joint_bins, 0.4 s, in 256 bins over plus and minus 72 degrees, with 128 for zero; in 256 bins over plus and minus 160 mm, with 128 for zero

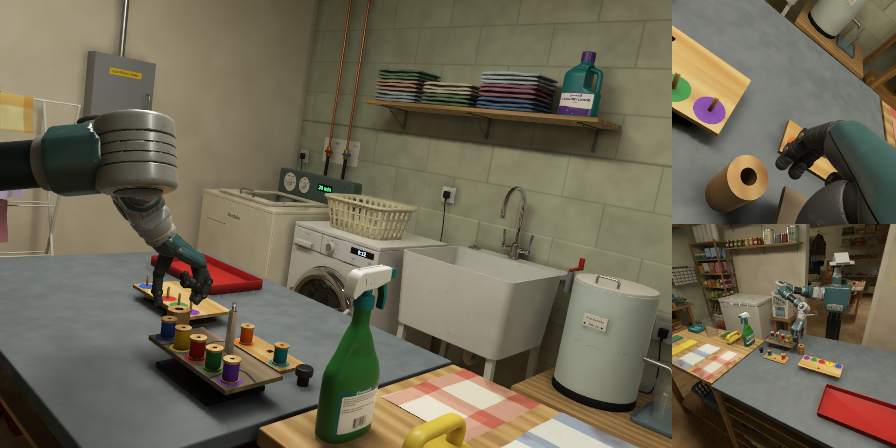R joints 112 47 -120 117 58 -63 86, 546 -130 103, 0 1 -100, 100 -9 0, 60, tips 15 9 124, 23 84 125, 7 84 125, -10 40 66, -22 39 59. Torso joints 678. Base. Camera -45 -1072 454, 72 67 -15, 69 -71 15

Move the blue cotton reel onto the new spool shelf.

135 142 124 142 127 116 138 159 128 128 128 128 128 128 128 128 128 128 128 128 128 128 128 127 128 128 128
